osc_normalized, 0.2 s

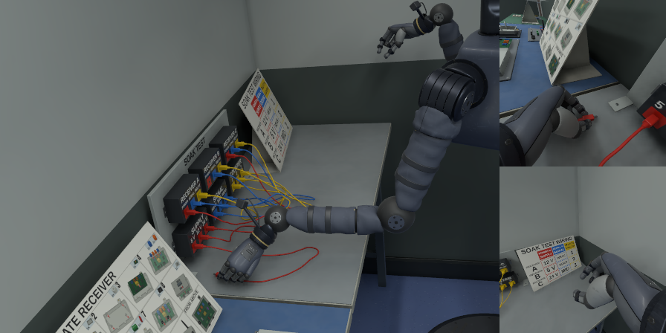R 535 -277 384, 41 52 -75, 89 -40 21, 13, tips 15 27 125, 15 67 125, 6 44 74, -10 40 66, -21 39 59. L 540 607 13, 64 19 -74, 29 -96 0, 0, tips 16 -35 124, 17 -56 126, 6 -44 66, -9 -40 59, -21 -40 53. Base. Camera -504 1432 953, 65 -62 -43, -73 -66 -15

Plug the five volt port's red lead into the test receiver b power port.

[0.000, 0.000, 0.000, 0.000, 0.000, 0.000, 0.72, 0.000, 0.000, 0.000, 0.000, 0.000, 0.000, 0.000, 0.000, 0.000, 0.000, 0.000, 0.000, 0.000, 0.000, 0.000, -0.046, -0.025, 0.106, 0.000, 0.000, 0.000, 0.99, -0.005, 0.022, 0.009, -0.006, -0.016, 0.008, 0.000, 0.000, -0.011, -0.006, -0.006, -0.010, -0.001, -0.005, -0.013, 0.000, 0.000, 0.000]
